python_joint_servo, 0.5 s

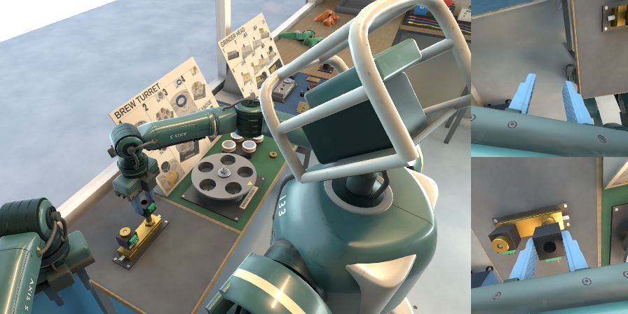R joints 90 -7 -84 60 -93 95 -125, 495 91 115, 0 0 -100, 18 -98 0, 36. L joints 108 73 -96 114 -81 99 -154, 391 341 170, 0 1 -100, -26 -97 -1, 40. Torso joints 356. Base. Camera -30 390 761, 46 -60 -66, -79 -61 0
right.servo_j([1.563, -0.115, -1.469, 1.040, -1.627, 1.659, -2.174])
right.gripper.move(0.036)
left.servo_j([1.892, 1.274, -1.676, 1.987, -1.412, 1.721, -2.683])
left.gripper.move(0.040)
torso.move(0.356)
base.move(0.000, 0.000, 0.000)

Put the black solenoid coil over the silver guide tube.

right.servo_j([1.543, -0.113, -1.482, 1.041, -1.638, 1.640, -2.175])
right.gripper.move(0.030)
